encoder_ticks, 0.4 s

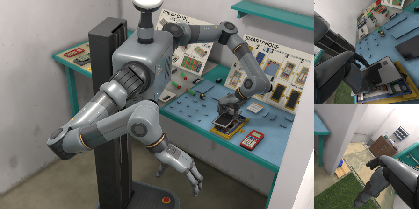R joints -36 55 63 136 82 -88 8, 353 -494 254, 0 0 -100, 100 0 0, 96, tips 17 -13 122, 29 106 123, 6 107 125, -18 107 121. L joints 70 60 -83 98 -72 95 42, 408 156 58, 5 -2 -100, 99 -13 5, 35, tips 15 -12 123, 27 -81 125, 6 -45 63, -14 -43 56. Torso joints 669. Base. Camera 521 -1207 1026, -26 78 -57, 94 33 2
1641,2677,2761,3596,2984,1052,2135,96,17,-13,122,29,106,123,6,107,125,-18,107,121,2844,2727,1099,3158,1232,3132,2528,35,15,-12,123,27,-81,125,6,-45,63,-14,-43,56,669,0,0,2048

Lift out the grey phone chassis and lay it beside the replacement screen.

1640,2676,2762,3598,2985,1051,2136,96,17,-13,122,29,106,124,6,107,125,-18,107,121,2840,2768,1101,3184,1232,3144,2510,20,17,-34,120,25,-59,121,6,-45,64,-13,-43,56,669,0,0,2048
